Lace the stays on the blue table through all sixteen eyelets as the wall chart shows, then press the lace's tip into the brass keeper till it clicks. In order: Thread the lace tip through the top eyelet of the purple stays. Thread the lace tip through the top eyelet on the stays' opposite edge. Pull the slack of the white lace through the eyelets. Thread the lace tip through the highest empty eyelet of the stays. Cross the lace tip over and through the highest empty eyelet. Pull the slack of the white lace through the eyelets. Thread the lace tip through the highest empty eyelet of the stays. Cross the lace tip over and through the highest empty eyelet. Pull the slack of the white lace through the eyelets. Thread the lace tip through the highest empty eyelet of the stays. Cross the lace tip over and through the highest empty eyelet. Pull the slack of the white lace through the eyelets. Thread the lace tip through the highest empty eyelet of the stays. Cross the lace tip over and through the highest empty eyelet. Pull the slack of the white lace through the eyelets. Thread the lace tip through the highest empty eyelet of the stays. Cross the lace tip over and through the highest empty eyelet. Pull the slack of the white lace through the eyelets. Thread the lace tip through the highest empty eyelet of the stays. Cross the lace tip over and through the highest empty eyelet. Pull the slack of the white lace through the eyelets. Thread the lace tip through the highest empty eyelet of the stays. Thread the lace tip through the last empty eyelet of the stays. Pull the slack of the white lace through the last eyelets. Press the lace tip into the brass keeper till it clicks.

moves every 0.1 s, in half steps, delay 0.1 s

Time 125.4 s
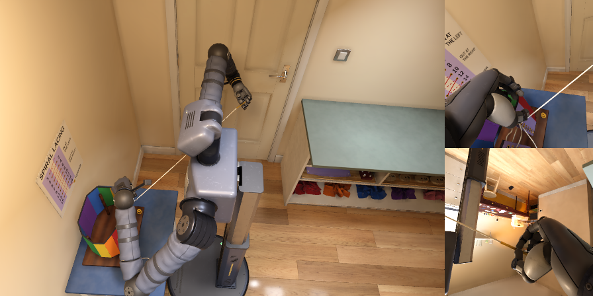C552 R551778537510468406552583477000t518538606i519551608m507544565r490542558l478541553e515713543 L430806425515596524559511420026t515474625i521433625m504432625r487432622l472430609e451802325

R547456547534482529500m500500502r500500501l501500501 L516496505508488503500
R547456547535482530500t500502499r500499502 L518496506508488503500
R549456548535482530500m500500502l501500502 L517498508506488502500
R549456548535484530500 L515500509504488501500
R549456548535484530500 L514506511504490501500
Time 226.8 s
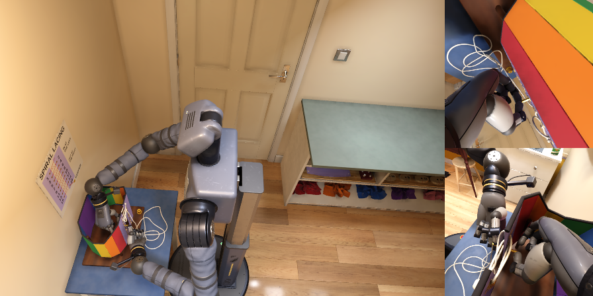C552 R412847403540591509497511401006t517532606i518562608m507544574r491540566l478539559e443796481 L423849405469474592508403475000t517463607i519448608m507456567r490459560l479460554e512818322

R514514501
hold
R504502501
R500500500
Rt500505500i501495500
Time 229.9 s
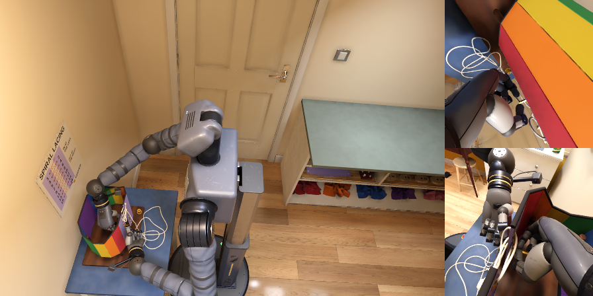C552 R412849403542590509497511401000t518537606i519552608m506544568r490542560l478541555e444796480 L422848403469474592508403476006t517468606i518437608m507457574r490459565l478461559e511817322

R465486503497500508500e486482499 L518468476
R475474506497500510500 L520452488503500502500
R487460507498500509500 L516436495508498503500
R497444508499500507500 L511424499512498504500
R504432505 L507416501514498505500
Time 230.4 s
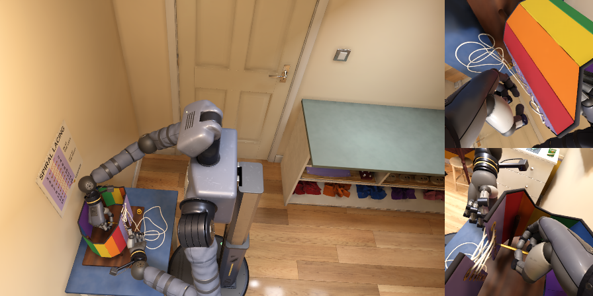C552 R404844404537592507497509400000t518537606i519552608m506544568r490542560l478541555e440792479 L426839398469472591509404473006t517468606i518437608m507457574r490460566l478461560e516814315

R509424505502500504500 L505412504514498505500
R511420506 L505410504514498505500
R511420506502502504500 L505412504514498505500
R511420506 L501418506514498505500
R511420506502500501500t501503499 L493428509511498506500
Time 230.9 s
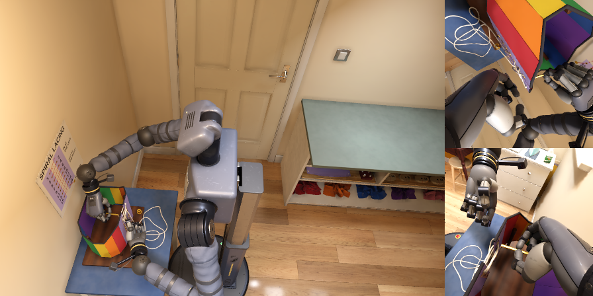C552 R406824405533594508495510401000t518537606i519552608m506544568r490542560l478541555e438787486 L427815398468460586513408463006t517468606i518437608m507457574r490460566l478461560e519811312

R511420506503500502500t501503498i501497498m500500499l501500499e482464514 L483440512509500505500
R510422503502500504500t501504498i501496498m500500498r500500499 L475454516
R509422505500500503500i500497499 L467464520
R511420506502500501500t500503499 L464468520
R509438505502500501500t500502499m500500501 L472478516
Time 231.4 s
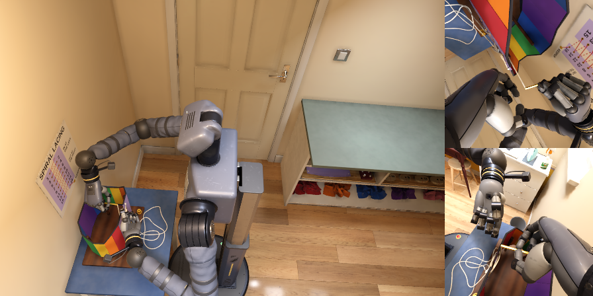C552 R409803406530595509495511401000t518537606i519552608m506544566r490541559l479541554e434779489 L423800402469454583516411457006t517468606i518437608m507457574r490460566l478461560e511813313

R506470502502500501500r500500501 L487490507500498500500
Rl500500501
hold
hold
hold
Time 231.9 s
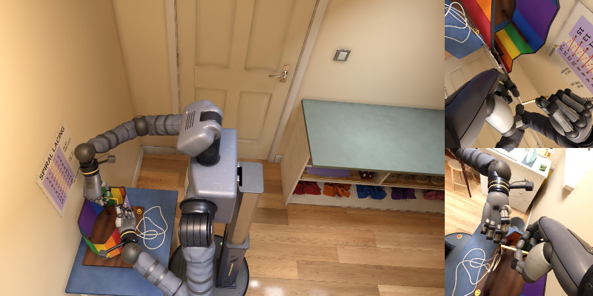C552 R410795407529595510494512401000t518537606i519552609m506544567r490541560l478541555e433775490 L419797404468454583516411457006t517468606i518437608m507457574r490460566l478461560e507815315

R498500499
hold
R498500499
hold
hold
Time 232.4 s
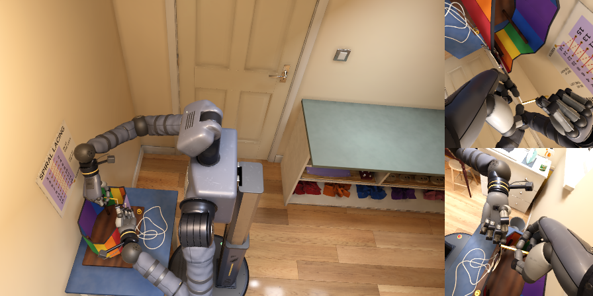C552 R410795407530595510494512401000t518537606i519552609m506544567r490541560l478541555e432775489 L419797404468454583516411457006t517468606i518437608m507457574r490460566l478461560e507815315

hold
L495498516502496507500
L491494528503494512500
L490490530501494511500
L489488524
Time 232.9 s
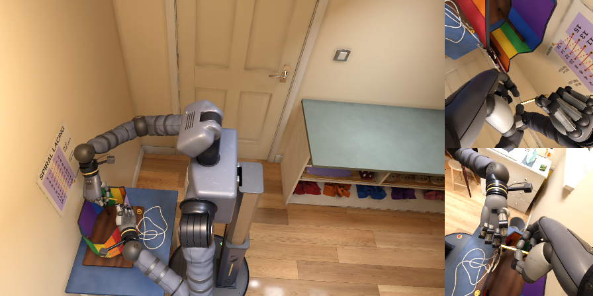C552 R410795407529595510494512401000t518537606i519552609m506544567r490541560l478541555e432775489 L418797407469452582521413456006t517468606i518437608m507457574r490460566l478461560e507816318

L495492514500500503500
hold
hold
Lt500496500i500505500
Lt501495500i501506500
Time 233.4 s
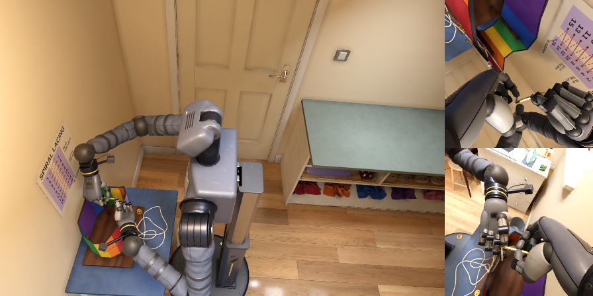C552 R410795407529595510494512401000t518537606i519552609m506544567r490541560l478541555e432775489 L417795410469450581525413456006t517468606i518437608m507457574r490460566l478461560e505818321

Li501506499
Lt500498500i501506499
Li501505500
L500500500t500499500i501505500
Lt500501499i500501499
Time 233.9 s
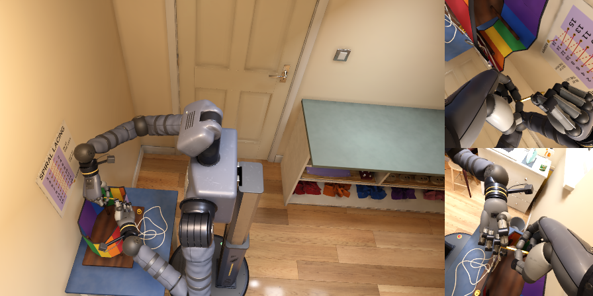C552 R410795407529595510494512401000t518537606i519552609m506544567r490541560l478541555e432775489 L417795410469450581525413456000t518463607i519446608m507457574r490460566l478461560e505818321

Lt500498498i500503498m500500498r500500498l501499498
Lt500497498i500503498m500500497r500500497l501500497
Lm500500497r500500497l501500497
Lm500500497r500500497l500500498
Lm500500497r500499498l500499498
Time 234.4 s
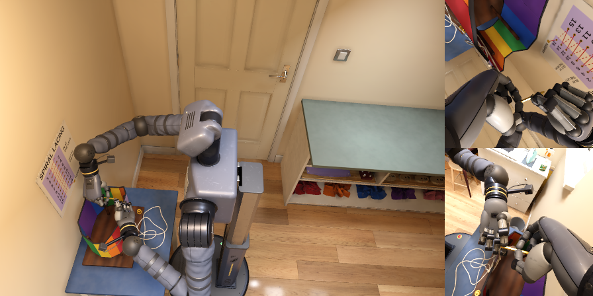C552 R410795407529595510494512401000t518537606i519552609m506544567r490541560l478541555e432775489 L417795410469450581525413456000t517463606i519448607m507457571r490460563l479461557e505818321

Lm500500497r500499498
Ri500498499 Ll500499499
Rt500501500i500499500 Lr500499499
Rt500499500i500501500 Lm500499499l500500499
Rt500497500i500502500 Lt500497499r500500499
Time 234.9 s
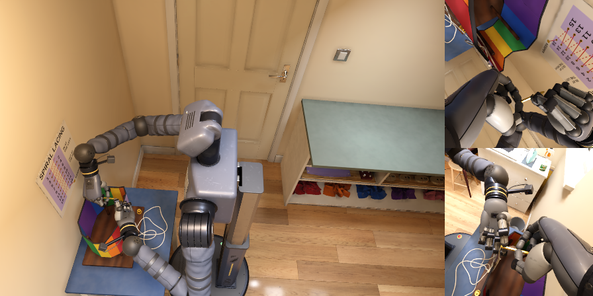C552 R410795407529595510494512401000t518537606i519552609m506544567r490541560l478541555e432775489 L417795410469450581525413456000t517463606i519448607m507457568r490459560l478460555e505818321

Rt500496500i499504500
Rt500495501i499505500 Li501503499
Rt500496500i499508499m500500502r500500502l500500502 Lt500498499i500502499
Rt500499500m500500505r500498503l500498503
Rm500500505r500498503 Lm500500501r500500501
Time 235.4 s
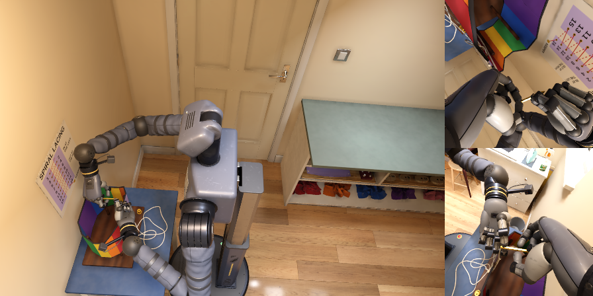C552 R410795407529595510494512401005t517531607i518558608m506544568r490541561l478540555e432775489 L417795410469450581525413456000t517463606i519448608m507456567r490459559l478460554e505818321

Rm500499503r500499503l501499502 Ll501500501
R500496500m500500502l501500502
R500480503497504498500m500500502
R501462506495510494500r500501501 L500502497498500503500
R498462519490518487500 L496504495493504512500
